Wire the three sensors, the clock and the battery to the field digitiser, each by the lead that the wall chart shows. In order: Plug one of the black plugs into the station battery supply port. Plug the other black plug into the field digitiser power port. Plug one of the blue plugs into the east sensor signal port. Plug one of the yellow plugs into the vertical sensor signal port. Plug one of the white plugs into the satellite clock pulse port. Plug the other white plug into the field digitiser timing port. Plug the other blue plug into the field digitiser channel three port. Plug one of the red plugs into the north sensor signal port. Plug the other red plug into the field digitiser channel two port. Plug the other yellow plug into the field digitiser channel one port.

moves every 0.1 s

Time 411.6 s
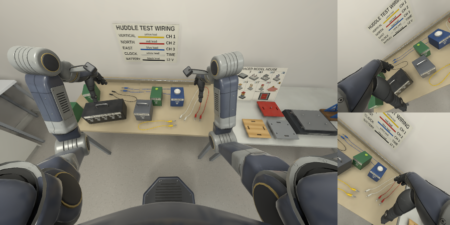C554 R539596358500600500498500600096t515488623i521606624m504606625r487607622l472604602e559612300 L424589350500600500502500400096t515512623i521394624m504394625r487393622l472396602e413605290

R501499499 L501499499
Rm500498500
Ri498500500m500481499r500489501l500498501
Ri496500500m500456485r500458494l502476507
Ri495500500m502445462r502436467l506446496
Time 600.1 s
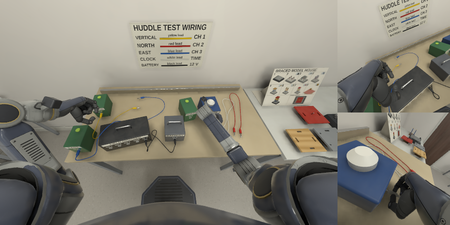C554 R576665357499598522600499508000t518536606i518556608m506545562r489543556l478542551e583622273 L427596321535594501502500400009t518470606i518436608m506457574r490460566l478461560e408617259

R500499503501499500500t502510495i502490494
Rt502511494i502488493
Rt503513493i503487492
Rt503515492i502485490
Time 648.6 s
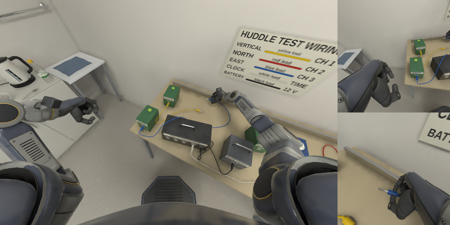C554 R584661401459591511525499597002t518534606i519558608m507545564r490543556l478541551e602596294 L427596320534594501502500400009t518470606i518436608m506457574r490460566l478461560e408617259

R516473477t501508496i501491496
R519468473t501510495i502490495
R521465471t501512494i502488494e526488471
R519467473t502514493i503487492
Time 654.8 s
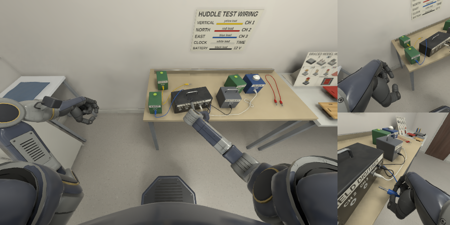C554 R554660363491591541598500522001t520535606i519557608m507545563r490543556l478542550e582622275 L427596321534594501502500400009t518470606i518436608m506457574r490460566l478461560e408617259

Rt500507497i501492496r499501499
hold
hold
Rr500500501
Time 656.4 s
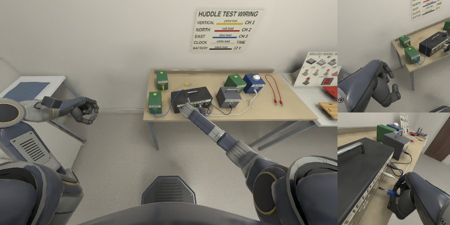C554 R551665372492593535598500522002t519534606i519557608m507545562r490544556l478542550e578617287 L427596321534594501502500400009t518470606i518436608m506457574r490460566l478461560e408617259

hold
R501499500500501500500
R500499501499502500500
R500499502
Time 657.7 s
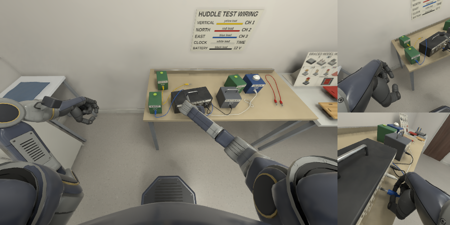C554 R551665375493594534598500520002t519534606i519557608m507545562r490544556l478542550e577616291 L427596321534594501502500400009t518470606i518436608m506457574r490460566l478461560e408617259

R499499503
R497498508e498493511
R497499508
R498499508t501510495i501490494m500500501
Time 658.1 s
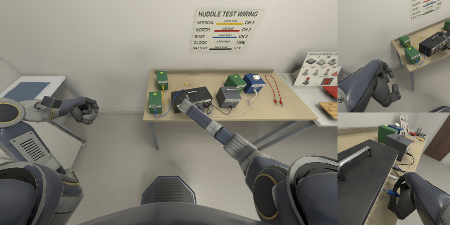C554 R550664378493594534598500520002t518534606i519557608m507545562r490544556l478542550e576614294 L427596321534594501502500400009t518470606i518436608m506457574r490460566l478461560e408617259

R498499507t502512495i502488493l501499501
R498499507t502513494i502487492
R498499508t503515493i503485491
R497498510t503516491i503484489
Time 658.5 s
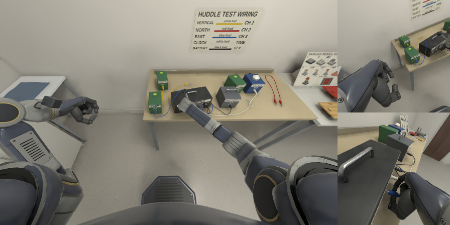C554 R550665380493594534598500520001t517535606i521557608m507545563r490543556l478542551e575613296 L427596321534594501502500400009t518470606i518436608m506457574r490460566l478461560e408617260

R496498511t504517491i502482488
R497498510i503483488
hold
R498498505
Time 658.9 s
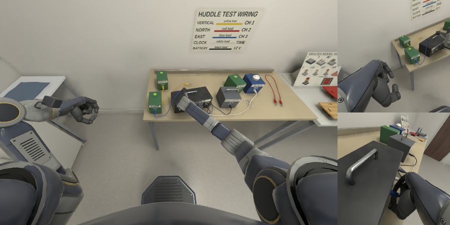C554 R549664382493594534598500520001t516535606i518557608m507545563r490543556l478542551e574612298 L427596321534594501502500400009t518470606i518436608m506457574r490460566l478461560e408617260

hold
hold
R498498506
R498499507
R497498509
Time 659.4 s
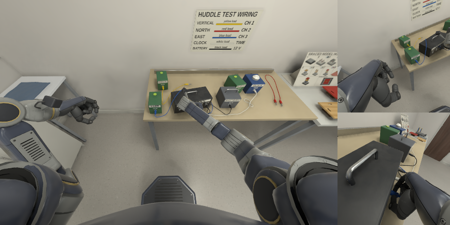C554 R549665383493594534598500520001t516535605i518557607m507545563r490543556l478542551e573611299 L427596321534594501502500400009t518470606i518436608m506457574r490460566l478461560e408617260

R496498510t504517490i504483489
hold
hold
R497498509
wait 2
R497498508
hold
R496498509
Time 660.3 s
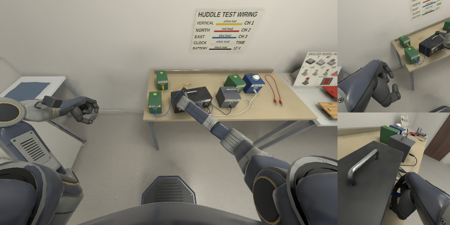C554 R548665383493594534598500519001t515535605i518557608m507545563r490543556l478542551e572611299 L427596321534594501502500400009t518470606i518436608m506457574r490460566l478461560e408617261

R496498511
R496498512
R496498511
hold
hold
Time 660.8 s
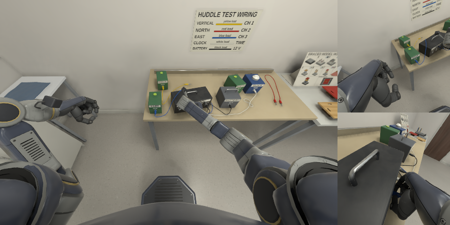C554 R548665384493594534598500519001t514536605i518558608m507545563r490543556l478542551e572611300 L427596321534594501502500400009t518470606i518436608m506457574r490460566l478461560e408617261

R499499502
R501500495
R501500494
hold
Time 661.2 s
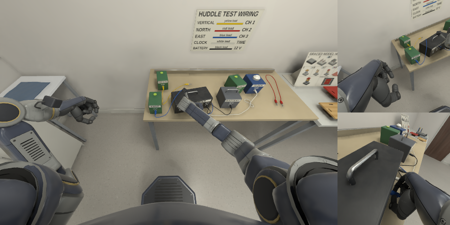C554 R549664381493594535598500520001t516535605i518557608m507545563r490543556l478542551e574612296 L427596321534594500502500400009t518470606i518436608m506457574r490460566l478461560e408617259

hold
R500500499t502513493i503486492
R500500501t500504498i501495498
R500500501t500499500i500501500
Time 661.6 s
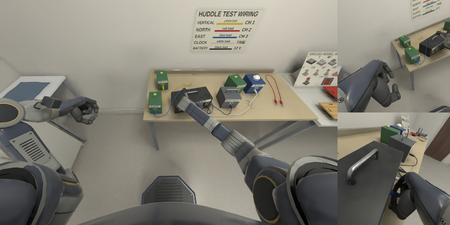C554 R549664382493594534598500520001t516535605i518557608m507545563r490543556l478542551e574612297 L427596321534594501502500400009t518470606i518436608m506457574r490460566l478461560e408617259

Rt501497501i500502500
Rt501496500i500503499
R501499500t500495500i499503500
R500493499
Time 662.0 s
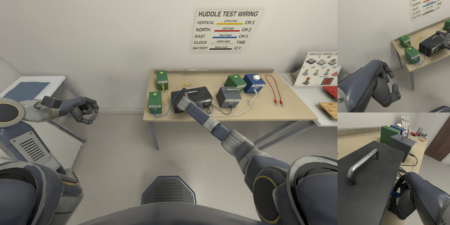C554 R549665382493594534598500520006t516532606i518560608m507545563r490543556l478542551e574612297 L427596321534594501502500400009t518470606i518436608m506457574r490460566l478461560e408617259

R500487498t500499500i499503500m500499503r500498502l500499501e504496503
R502484497t501500501m500499506r500499503l500499503
R502481496501500500500r500498506l501497504
R502475493t501500501m499500506r500500504l501499505
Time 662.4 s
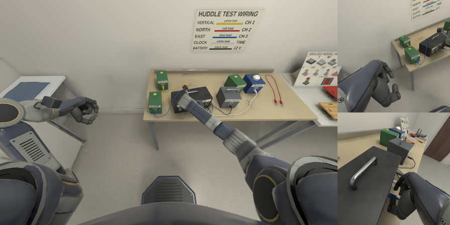C554 R549658381493593535598500520009t516530606i518564608m507544568r490542560l478540554e576611297 L427596321534594501502500400009t518470606i518436608m506457574r490460566l478461560e408617259

R503469489502500501500t501500500m499500506r500500504
R504461485503500501500r500500502l500500503e512498496
R504456483503500500500r500500502e512496498
R504459484503500500500r500500502l500500502e509496499
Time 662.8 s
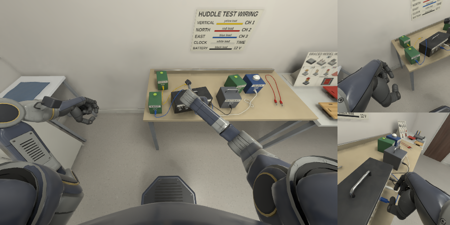C554 R550641376492592538598500521009t517530606i518564608m506544574r490542564l478539558e581611295 L427596321534594501502500400009t518470606i518436608m506457574r490460566l478461560e408617259

R504465487503500500500r500500502e507496501
R503475491r500499501
R502484494
R501492496r500499501
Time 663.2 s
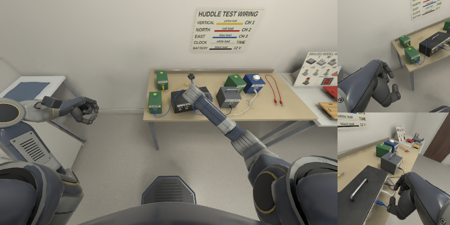C554 R551630372492591541598500520009t517530606i518564608m506544574r490541565l478539559e583609295 L427596321534594501502500400009t518470606i518436608m506457574r490460566l478461560e408617259

R500497498501500501500
hold
hold
hold
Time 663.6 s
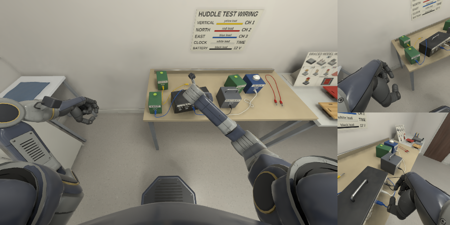C554 R551629371491591541598500520009t517530606i518564608m506544574r490540566l478539559e583610295 L427596321534594501502500400009t518470606i518436608m506457574r490460566l478461560e408617259

B501497500
B502491501
B504484502
B506478503
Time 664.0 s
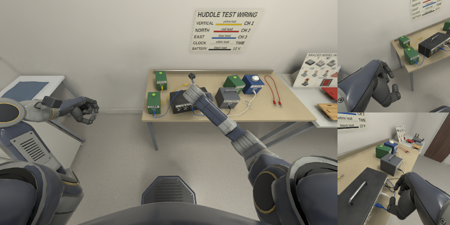C554 R552629371491591542598500520009t517530606i518564608m506544574r490540566l478539559e583610295 L428596321535594501502500400009t518470606i518436608m506457574r490460566l478461560e408617259

B507472503
B508466503
B510461504
R501499499500500500500 B511456505
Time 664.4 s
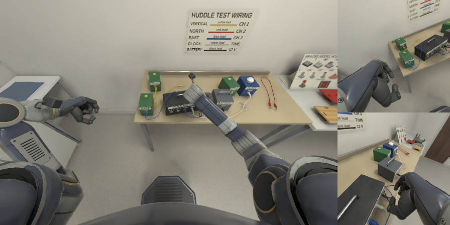C554 R552629371491591541598500520009t517530606i518564608m506544574r490540566l478539559e581610294 L428596321534594501502500400009t518470606i518436608m506457574r490460566l478461560e406617259

B512451506
B514447506
B515443506
B515440506
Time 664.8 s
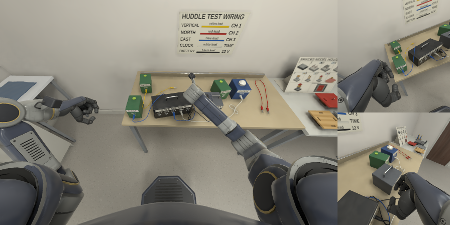C554 R552629372491591541598500520009t517530606i518564608m506544574r490540566l478539559e584610295 L427596321535594501502500400009t518470606i518436608m506457574r490460566l478461560e409617260

R501500499 B516437507
B517435507
B517433507
B517432508
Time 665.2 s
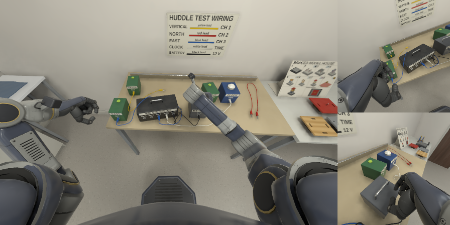C554 R551629371491591541598500520009t517530606i518564608m506544574r490540566l478539559e579610294 L427596321535594501502500400009t518470606i518436608m506457574r490460566l478461560e405617259

B518431508
B518431507
B517432507
B517434507
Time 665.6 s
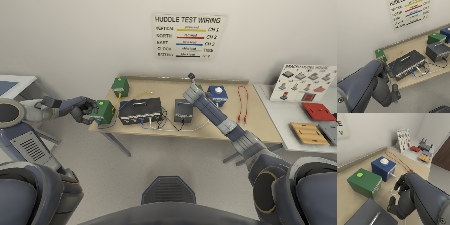C554 R551629371491591541598500520009t517530606i518564608m506544574r490540566l478539559e579610294 L427596321534594501502500400009t518470606i518436608m506457574r490460566l478461560e404617258

B516436507
B516438507
B515441507
B514444506
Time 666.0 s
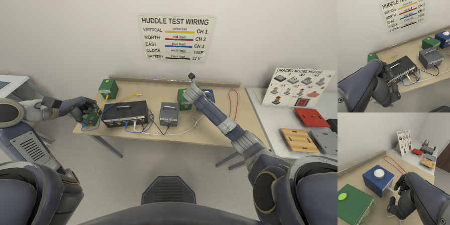C554 R551629371491591541598500520009t517530606i518564608m506544574r490540566l478539559e580610294 L427596321534594501502500400009t518470606i518436608m506457574r490460566l478461560e405617259

B513448506
B512453505
B511458504
B509463504
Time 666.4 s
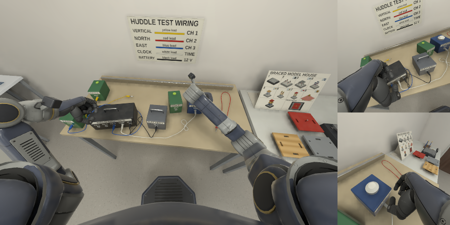C554 R551629371491591541598500520009t517530606i518564608m506544574r490540566l478539559e580610294 L427596321534594501502500400009t518470606i518436608m506457574r490460566l478461560e405617259

B508469504
B506475503
B505480502
B503486501
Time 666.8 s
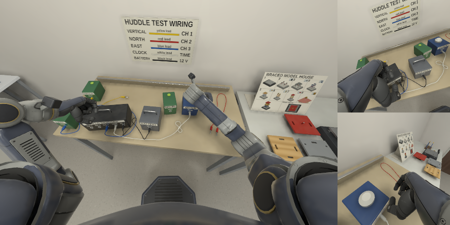C554 R551629371491591541598500520009t517530606i518564608m506544574r490540566l478539559e582610295 L427596320534594501502500400009t518470606i518436608m506457574r490460566l478461560e408617259

B502493501
hold
hold
hold
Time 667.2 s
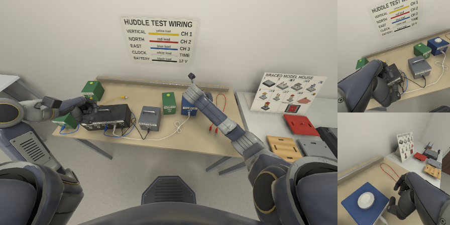C554 R551629371491591541598500520009t517530606i518564608m506544574r490540566l478539559e583610295 L427596321534594501502500400009t518470606i518436608m506457574r490460566l478461560e408617259

hold
hold
hold
hold
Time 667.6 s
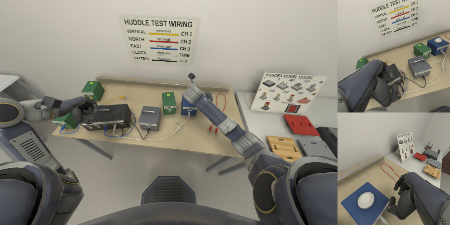C554 R551629371491591541598500520009t517530606i518564608m506544574r490540566l478539559e583610295 L427596321534594501502500400009t518470606i518436608m506457574r490460566l478461560e408617259

hold
R502501498500495500500t500496500i500504500
R504504497500490500500t499488501i499512500
R507507495500484500500t497485507i497520510
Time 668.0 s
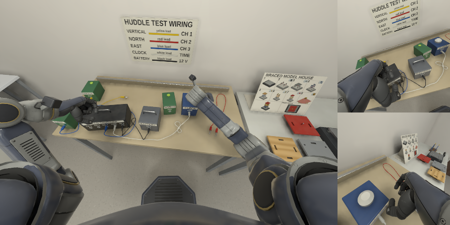C554 R552630371488591540596500528016t517525606i517569608m506544574r490540566l478539559e585611292 L427596321535594501502500400009t518470606i518436608m506457574r490460566l478461560e408617259

R509509494500479500500t498484514i498521517
R511510494500475500500t500485516e524506466
R511511494499472500500t501489511e525503464
R511512493499470500500t501495505e523502463
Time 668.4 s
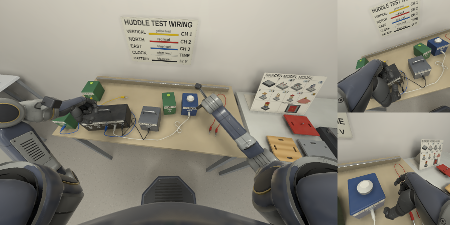C554 R556635368473591531575500566048t516504624i515590625m506544574r490540566l478539559e595614278 L427596321534594501502500400009t518470606i518436608m506457574r490460566l478461560e408617259

R511512493500470500500e522498466
R511512494500470500500t499499500e523492472
R511512494500470499500e525485479
R511512494500470499500
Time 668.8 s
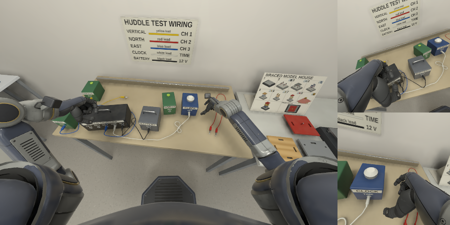C554 R559640366464592517543500590048t515504624i515590625m506544574r490540566l478539559e605610265 L427596321534594501502500400009t518470606i518436608m506457574r490460566l478461560e408617259

R511512494499470500500
R511512494499470500500
R511512494500471500500
R512512494500471500500
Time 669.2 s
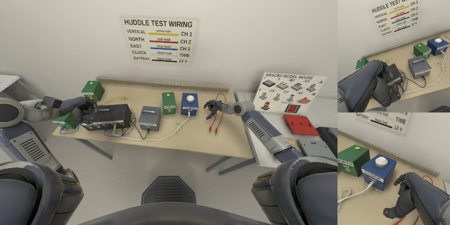C554 R565647362461592497493501600049t515503624i515590625m506544574r490540566l478539559e615600264 L427596321534594501502500400009t518470606i518436608m506457574r490460566l478461560e408617259

R511512495500470499500
R510511495501470499500
R508511494501470500500
R508512494501470500500
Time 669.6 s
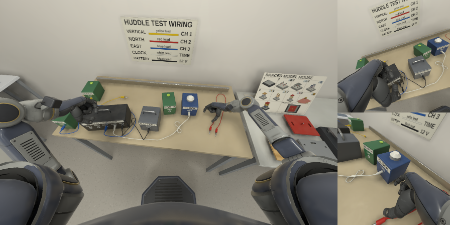C554 R569653359466592480450500587049t515503624i515590625m506544574r490540566l478539559e614598271 L427596321534594501502500400009t518470606i518436608m506457574r490460566l478461560e408617259

R508512494501469499500
R509511494501470499500
R509511494500471499500e489488535
R507510494500474500500e488488533
